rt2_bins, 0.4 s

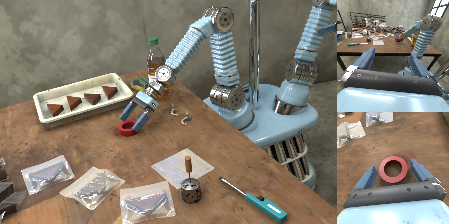R 119 -668 35, 14 -81 -57, -98 -17 0, 94. L 326 78 259, -13 -99 -9, -99 13 -9, 94. Camera 1322 -956 759, -81 30 -49, 40 91 -11

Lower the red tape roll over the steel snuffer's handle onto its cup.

0 130 124 121 128 128 128 0 128 128 128 128 128 128 0
